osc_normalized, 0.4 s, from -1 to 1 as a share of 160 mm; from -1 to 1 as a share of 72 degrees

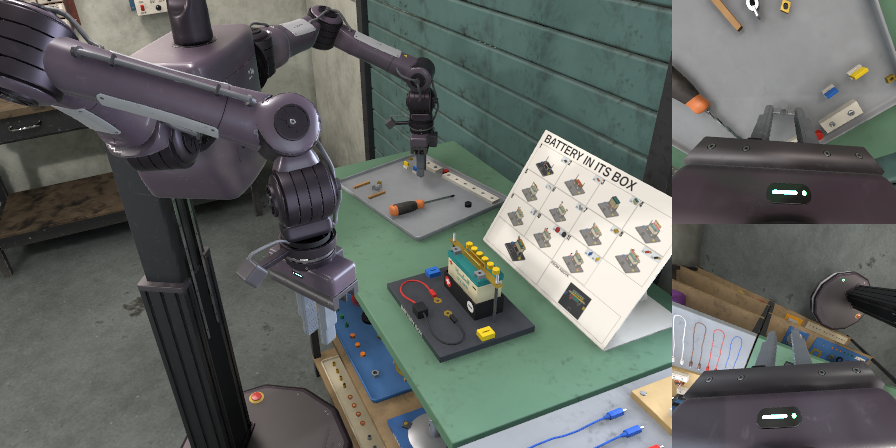R 355 -429 294, 0 0 -100, -87 50 1, 21. L 427 526 53, 0 0 -100, 6 100 0, 31. Base. Camera 530 -984 814, -21 83 -52, 98 19 -8

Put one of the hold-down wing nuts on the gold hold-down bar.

[-0.002, -0.002, 0.000, 0.000, 0.000, 0.000, 0.62, 0.060, -0.476, 0.249, 0.003, 0.004, -0.063, 0.98, 0.000, 0.000, 0.000]
